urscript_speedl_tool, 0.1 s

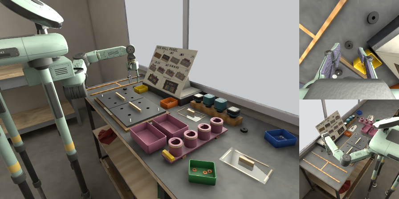R -158 449 1360, 0 100 0, 98 0 -21, 50. Base. Camera 514, -3 42 91, 100 7 0

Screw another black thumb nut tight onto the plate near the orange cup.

speedl(in_tool([0.003, -0.010, 0.120, 0.00, 0.00, 0.00]), a=5)
rq_move(148)
set_base([0.000, 0.000, 0.00])
